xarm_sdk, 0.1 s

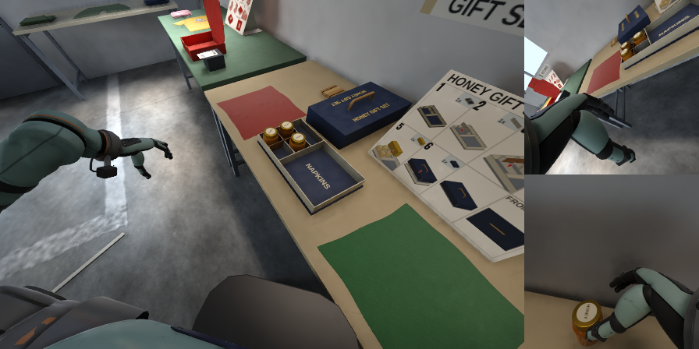R 528 -730 102, 58 34 -74, 51 -86 0, 72, tips 13 -3 105, 18 81 105, 4 82 105. L 388 379 144, 0 0 -100, -97 25 0, 63, tips 13 -1 105, 17 -78 106, 4 -77 105. Base. Camera 161 18 511, 56 16 -81, 22 -97 -4
right.set_servo_cartesian([527.6, -729.6, 101.7, -179.9, -41.9, 30.3])
right.set_gripper_position(760)
right.move_thumb(13.1, -3.4, 104.5)
right.move_index(18.1, 81.1, 105.5)
right.move_middle(3.5, 81.5, 105.3)
left.set_servo_cartesian([388.3, 379.1, 144.5, -179.9, 0.2, -104.7])
left.set_gripper_position(668)
left.move_thumb(12.8, -1.2, 104.6)
left.move_index(17.5, -77.6, 105.7)
left.move_middle(3.6, -76.8, 105.2)
base.move(0.0, 0.0, 0.0)

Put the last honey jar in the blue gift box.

right.set_servo_cartesian([529.9, -728.1, 98.6, -179.9, -41.9, 30.3])
right.set_gripper_position(741)
right.move_thumb(13.1, -0.8, 104.5)
right.move_index(18.1, 78.7, 105.4)
right.move_middle(3.6, 79.1, 105.3)
left.set_servo_cartesian([388.6, 379.2, 144.4, -179.9, 0.2, -104.7])
left.set_gripper_position(671)
left.move_thumb(12.8, -1.3, 104.6)
left.move_middle(3.6, -77.0, 105.3)
base.move(0.0, -0.1, 0.0)
